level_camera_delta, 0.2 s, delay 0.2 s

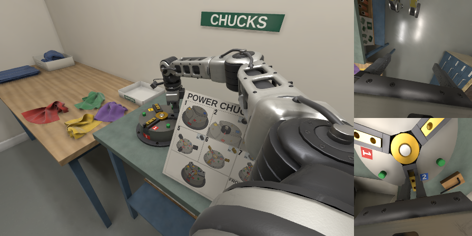R 0 402 599, 12 99 -1, 11 0 99, 14. L -366 51 -45, 0 100 0, -61 0 -80, 110. Base. Head -53 36. Camera 1358, 0 58 81, 100 0 0

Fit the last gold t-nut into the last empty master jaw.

R484499501500500500486 L500500500 B500500500 E500500
